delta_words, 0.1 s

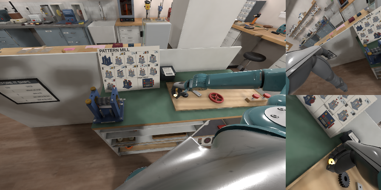R 229 498 449, 0 100 0, -35 0 94, 17, tips 15 28 125, 24 60 126, 6 61 126. L -376 62 112, 0 100 0, 50 0 -87, 96, tips 15 12 123, 21 -106 124, 4 -106 125. Base. Head -30 48. Camera 1384, 0 74 67, 100 0 0

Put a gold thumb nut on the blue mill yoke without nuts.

R left 1 up 30 away 1 tipaway 0 close 15t502524492i498490497m500489496 L right 0 B500500500
